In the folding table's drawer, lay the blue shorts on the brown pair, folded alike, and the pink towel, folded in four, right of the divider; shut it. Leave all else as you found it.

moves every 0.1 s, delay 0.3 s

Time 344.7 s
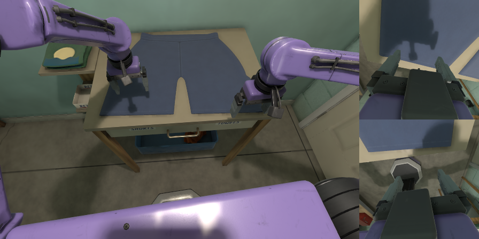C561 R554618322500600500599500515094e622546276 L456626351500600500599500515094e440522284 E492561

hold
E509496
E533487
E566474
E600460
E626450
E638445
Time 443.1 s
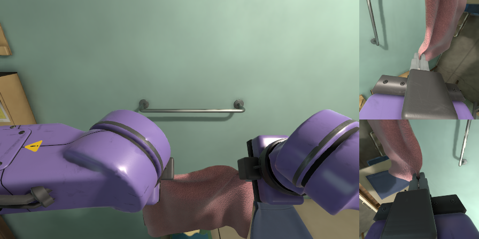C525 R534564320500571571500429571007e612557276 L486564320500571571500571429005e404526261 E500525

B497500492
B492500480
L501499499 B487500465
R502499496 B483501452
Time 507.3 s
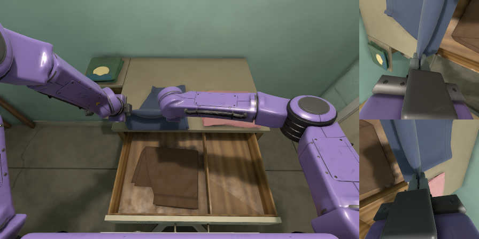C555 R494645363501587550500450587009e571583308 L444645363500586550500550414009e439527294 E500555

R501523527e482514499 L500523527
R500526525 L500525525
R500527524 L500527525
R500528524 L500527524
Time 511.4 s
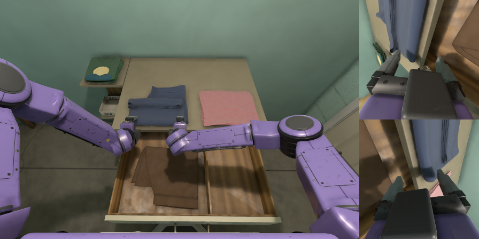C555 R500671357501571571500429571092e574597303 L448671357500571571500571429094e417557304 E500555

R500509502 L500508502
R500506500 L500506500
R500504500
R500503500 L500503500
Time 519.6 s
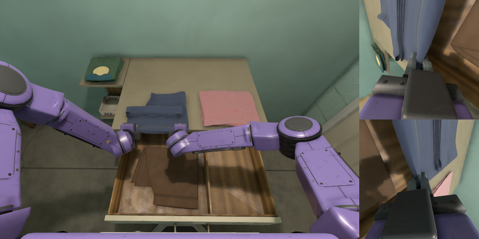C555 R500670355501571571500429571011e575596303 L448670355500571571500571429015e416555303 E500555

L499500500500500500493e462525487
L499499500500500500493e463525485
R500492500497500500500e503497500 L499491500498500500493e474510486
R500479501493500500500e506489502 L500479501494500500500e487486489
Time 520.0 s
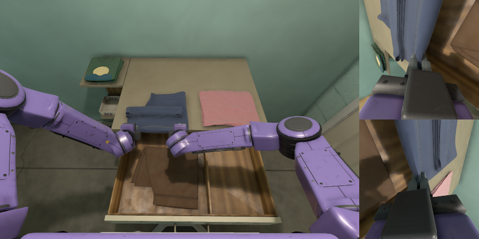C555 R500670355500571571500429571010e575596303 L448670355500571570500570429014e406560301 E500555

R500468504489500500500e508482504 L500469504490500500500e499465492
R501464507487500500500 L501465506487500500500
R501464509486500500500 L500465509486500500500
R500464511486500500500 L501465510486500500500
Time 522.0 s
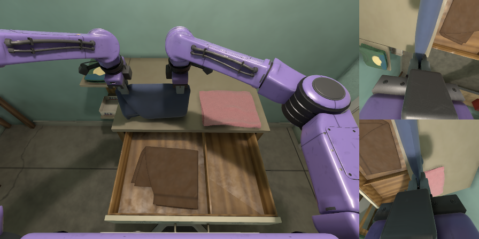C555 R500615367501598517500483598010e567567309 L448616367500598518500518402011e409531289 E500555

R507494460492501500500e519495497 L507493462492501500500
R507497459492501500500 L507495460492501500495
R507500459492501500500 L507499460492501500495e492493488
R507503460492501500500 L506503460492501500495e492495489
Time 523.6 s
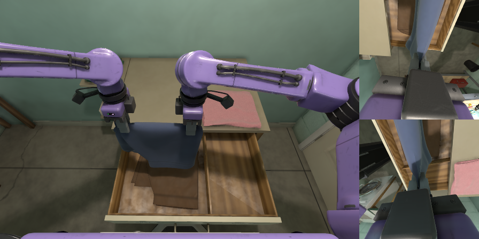C555 R508619317500599484505516599010e590565303 L457619319499599485496485401009e403523278 E500555

R506514462493500500500e510512496 L506515463493501500500e500503504
R505516464493500501500 L505517464494500501500e500505505
R504520466494500501500 L504520466494500501500e501506507
R503522467494501500500 L503522467494500500500
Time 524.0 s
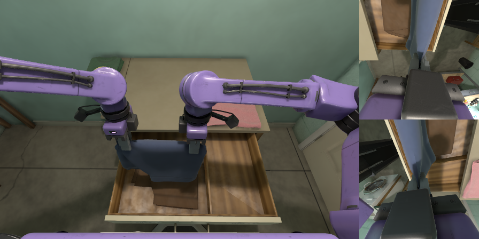C555 R511623304499597478506522597010e594568301 L459624306499597477495477403009e403523278 E500555

R502524467494500500500 L502523468494500500500
R501524468494500500500 L502524469494500500500
R501518476495500501500 L501518477
R501510486 L501510487497500500500
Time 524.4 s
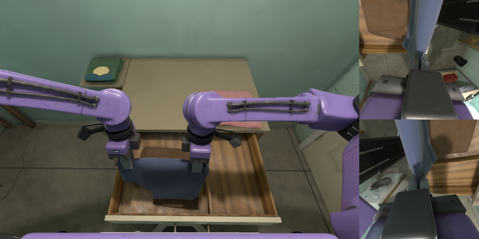C555 R512630292499596471506529595010e596573300 L461631294498596471495471405009e404525281 E500555

hold
hold
hold
hold
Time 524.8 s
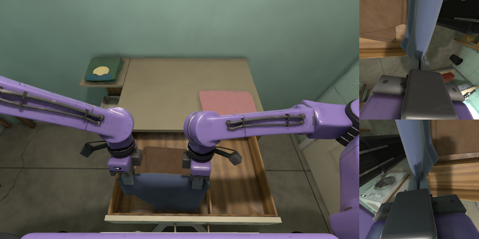C555 R512636284498594466506534594010e597576299 L461636287498594466495466406009e405527283 E500555

hold
hold
hold
hold
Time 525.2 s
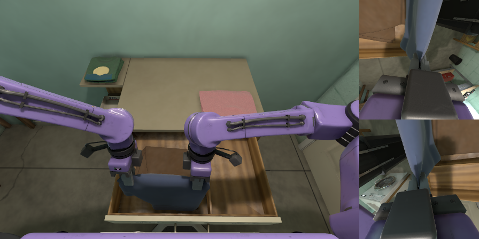C555 R512636284498594466506534594010e597576299 L461636287498594466495466406009e405527283 E500555

hold
hold
hold
hold
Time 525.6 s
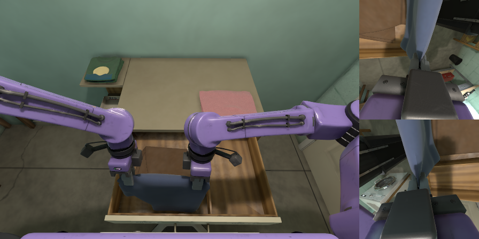C555 R512636284498594466506534594010e597576299 L461636287498594466495466406009e405527283 E500555

hold
hold
hold
hold
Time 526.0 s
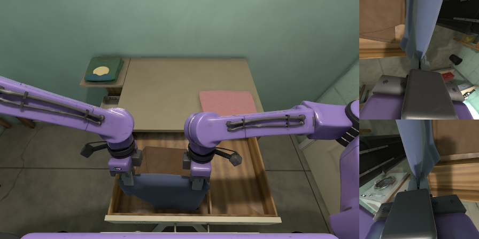C555 R512636284498594466506534594010e597576299 L461636287498594466495466406009e405527283 E500555

hold
hold
hold
hold
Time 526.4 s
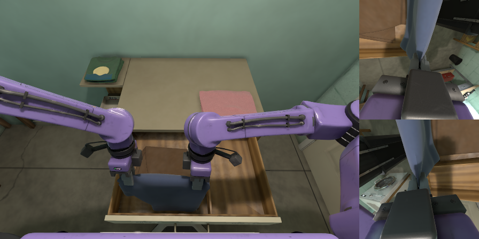C555 R512636284498594466506534594010e597576299 L461636287498594466495466406009e405527283 E500555

hold
hold
hold
hold
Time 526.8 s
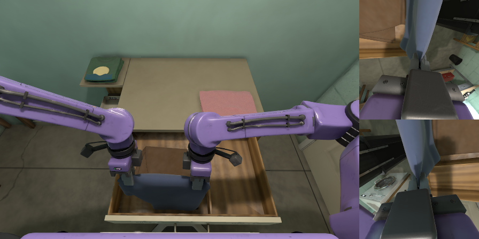C555 R512636284498594466506534594010e597576299 L461636287498594466495466406009e405527283 E500555

hold
hold
hold
hold
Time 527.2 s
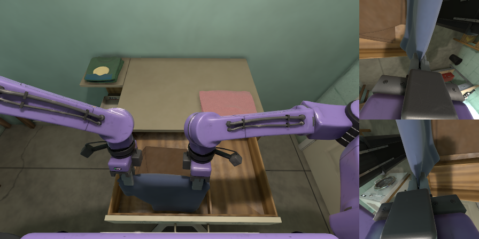C555 R512636284498594466506534594010e597576299 L461636287498594466495466406009e405527283 E500555

hold
hold
R500507495498500500500 L500507494499500500500
R500514490497500500500e499513499 L500515490498500500500
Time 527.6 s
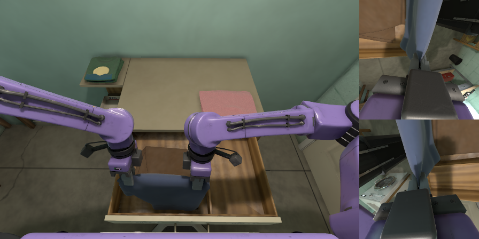C555 R512636284498594466506534594010e597576299 L461636287498594466495466406009e405527283 E500555

R500521488497500500500e500519498 L500521487497500500500
R500522490498500500500 L500522490497500500500
R500523494 L500523494
R500523498 L500523498
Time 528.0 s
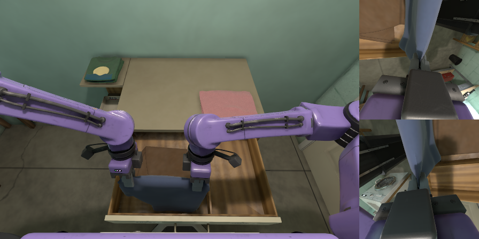C555 R512639282498593464506536593010e597579299 L461640285498594465495465407009e407529286 E500555

R500524504501500500500 L500523503501500500500
R500523508502500500500 L500523508503500500500
R501522512504500500500e499512498 L500522512504500500500e507512511
R501521515504500500500e499511498 L500521515505500500500
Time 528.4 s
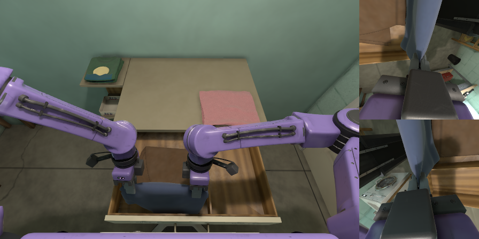C555 R512648280498593463506537593010e596584299 L461648283498593463495463407009e410533291 E500555

R500519518505500500500e499511498 L500519517505500500500
R500518519506500500500 L500518520506500500500
R500517520506500500500 L500517521506500500500
R501517521506500500500 L500517521506500499500
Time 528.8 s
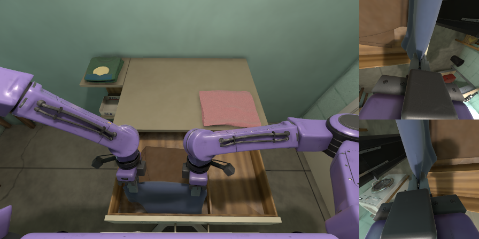C555 R512655284498594467506533594010e596588298 L461655287498594467495467406009e413537295 E500555

R500517521506500500500 L500516521506500499500
R500517521507500499500 L500516521506501499500
R500516521507500499500e497508499 L500517521507500500500
R500516521506500500500 L500517521507500500500
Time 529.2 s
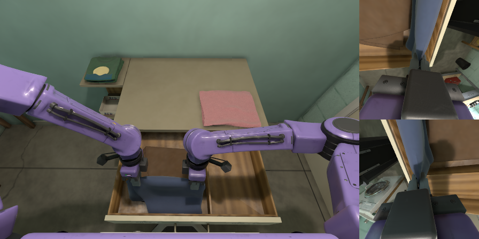C555 R512662292499596473506527596010e595590298 L461662294499596473495473404009e415540298 E500555

R501516521506500500500 L500517521507500500500
R500517521506500500500 L500516522507500500500e507510506
R500517521507500500500 L500516521506500499500e506511506
R500517522507500500500 L499516521506500499500e508511506
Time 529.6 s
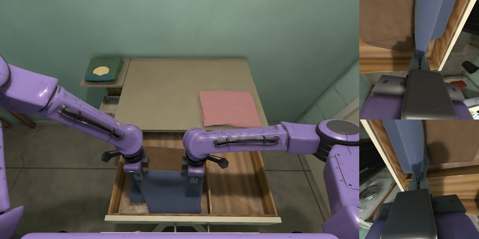C555 R513668299499598480506520598010e593593298 L461668302499598481495481402009e419543301 E500555

R500516522507500500500 L500516522507500499500e511509506
R501517521508500499500 L500516522508500500500e514508506
R501516521508500499500 L501516521509500500500e516508506
R500516521509500500500 L500516522509500500500e517506505
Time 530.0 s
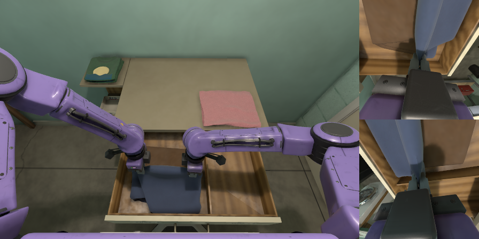C555 R513674306500599488506512599010e592596298 L461674309500599488495488401009e422547303 E500555

R500516522509500500500 L500516522509500499500
R500517521510500500500 L500517522509500499500
R501516522510500499500 L501516522510500499500
R501516522510500499500 L500516522510500500500
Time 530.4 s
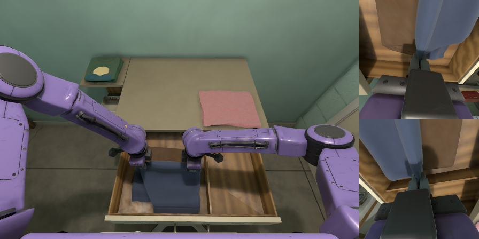C555 R513680314500600497506503600010e590598298 L461680317500600498495498400009e427550305 E500555

R500516522509500500500e494509498 L500516522510500500500e519510504
R500516522509500500500e495510497 L500516522509500500500
R500516521509500500500e494510497 L500516523509500499500
R500516522510500499500e494508498 L500515523510500499500
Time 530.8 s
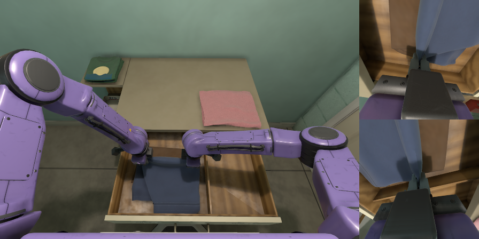C555 R513685322501600509506491599009e588600298 L461685324500600509495509401009e435553306 E500555

R500516521510500499500e493508499 L500515523510500499500
R500516522509500499500e492508499 L500515523510500500500
R500515522509500500500 L499515523509500500500
R501514522508500500500 L500514522509500500500
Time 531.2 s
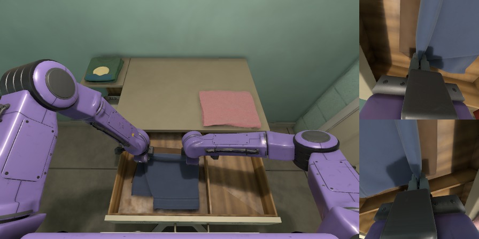C555 R513692329502598519506481598009e585604297 L461692332501598519495519402009e434560308 E500555

R501509515506500500500 L499509516
R500504508
hold
L500503503
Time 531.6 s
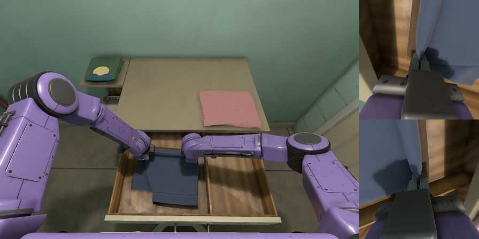C555 R513697337502596529506471596009e582606297 L461696339501596529495529404009e430567309 E500555

hold
hold
R500499504501500500515 L500500504501500500515
R501497507501500500527 L500498507501500499527
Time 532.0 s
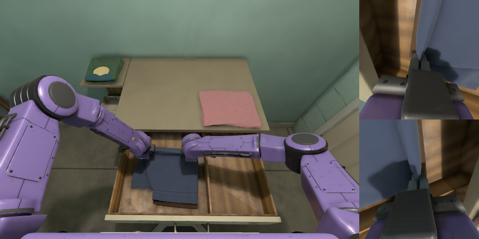C555 R513697338502595530506470595009e582606298 L461697341501595530495530405009e430568309 E500555

R501495509 L501496508
R500493508 L500493508
R500492507 L500491507
R500489505 L500489506
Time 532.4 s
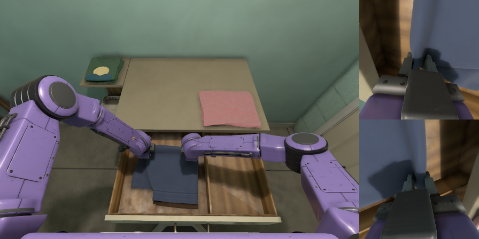C555 R513696339502595531506469595036e582605297 L461696342502595531495531405036e430567308 E500555

R500481502e506493501 L501481502
R500472498500500500503e509490502 L501472498500500500504
R500466495e512487502 L500466494
R500464492500500500505e511485503 L500464491500500501504
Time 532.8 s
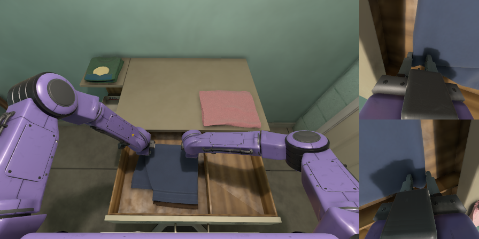C555 R513693341502595531506469595036e583603298 L461693344502595531495531405036e431564308 E500555

R500464491e511483503 L500464490
R500465490500500500504e510484502 L500465490500500500504
R500465490e510484502 L499465490
R499465489499500500504e508485502 L499465490500500500504
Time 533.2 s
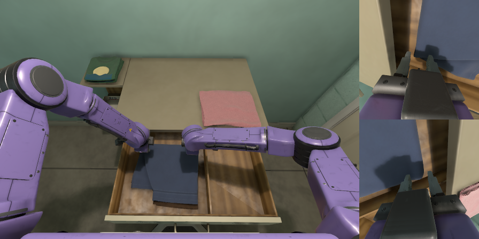C555 R513682340502595531506469595044e587598299 L461682342502595531495531405044e431552306 E500555

R499465489e508484502 L500465489
R500465489500500500504e507483502 L500465489499500500505
R501465489e506483502 L500465489
R500467490e505484502 L500467490
